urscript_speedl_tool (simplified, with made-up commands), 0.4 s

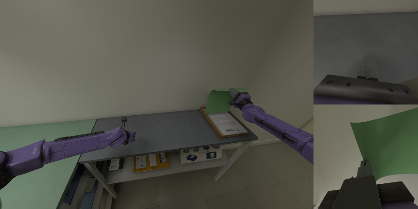R 508 343 627, -5 -15 99, 0 99 15, 2. L -158 559 432, 14 74 66, 98 1 -22, 0. Base. Camera 1509, 0 59 81, 100 0 0

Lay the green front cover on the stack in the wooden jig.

right: speedl(in_tool([0.063, 0.105, -0.128, -0.18, -0.15, 0.01]), a=5)
right: rq_move(255)
left: speedl(in_tool([0.000, 0.000, 0.000, 0.00, 0.00, 0.00]), a=5)
left: rq_move(255)
set_base([0.000, 0.000, 0.000])
